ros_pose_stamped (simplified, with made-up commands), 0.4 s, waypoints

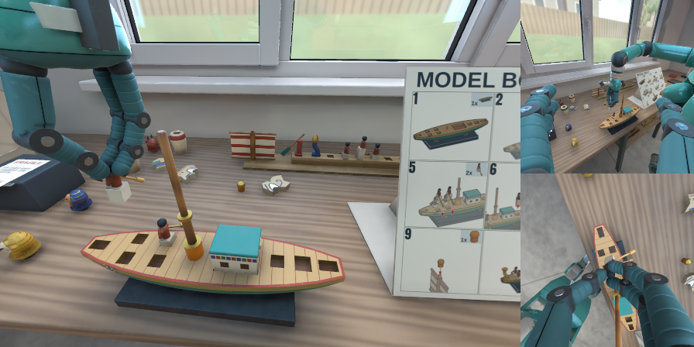R 412 58 189, 1 12 -99, 76 -65 -7, 0, tips 0 -9 146, 12 9 147, -12 6 147. L 278 354 432, 50 -86 -11, -86 -51 0, 126, tips 0 75 145, 12 -74 147, -12 -74 147. Base. Head -20 33. Camera 192 -30 290, 79 -29 -55, -34 -94 0
right_pose: {position: {x: 0.4121, y: 0.0575, z: 0.1893}, orientation: {x: -0.908, y: -0.416, z: -0.029, w: 0.050}}
right_gripper: {position: 0.0000}
right_thumb: {thumb_x: 0.0000, thumb_y: -0.0086, thumb_z: 0.1459}
right_index: {index_x: 0.0115, index_y: 0.0094, index_z: 0.1468}
right_middle: {middle_x: -0.0115, middle_y: 0.0055, middle_z: 0.1465}
left_pose: {position: {x: 0.2784, y: 0.3541, z: 0.4320}, orientation: {x: 0.647, y: -0.372, z: 0.579, w: 0.329}}
left_gripper: {position: 0.1261}
left_thumb: {thumb_x: 0.0000, thumb_y: 0.0751, thumb_z: 0.1454}
left_index: {index_x: 0.0115, index_y: -0.0741, index_z: 0.1465}
left_middle: {middle_x: -0.0115, middle_y: -0.0741, middle_z: 0.1465}
base: {forward: 0.0000, left: 0.0000, turn_left: 0.000}
head: {pan: -0.348, tilt: 0.577}

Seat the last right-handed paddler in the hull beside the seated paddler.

right_pose: {position: {x: 0.4192, y: 0.0622, z: 0.1271}, orientation: {x: -0.923, y: -0.380, z: -0.012, w: 0.051}}
right_thumb: {thumb_x: 0.0000, thumb_y: -0.0064, thumb_z: 0.1451}
right_index: {index_x: 0.0115, index_y: 0.0079, index_z: 0.1461}
right_middle: {middle_x: -0.0115, middle_y: 0.0039, middle_z: 0.1458}
left_pose: {position: {x: 0.2782, y: 0.3536, z: 0.4324}, orientation: {x: 0.648, y: -0.372, z: 0.578, w: 0.328}}
base: {forward: 0.0001, left: 0.0001, turn_left: 0.000}
